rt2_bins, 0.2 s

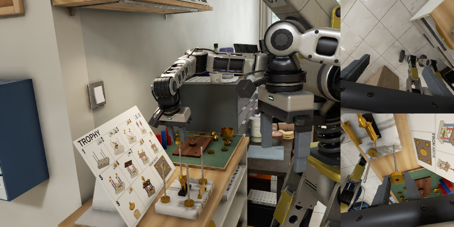R 450 -130 186, -22 -30 -93, 81 -59 0, 29. L 342 344 305, 0 0 -100, 0 -100 0, 110. Base. Camera 629 843 535, -15 -96 -25, -98 17 -6

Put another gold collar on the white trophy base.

0 128 128 121 128 128 128 206 128 128 128 128 128 128 0 128 128 128
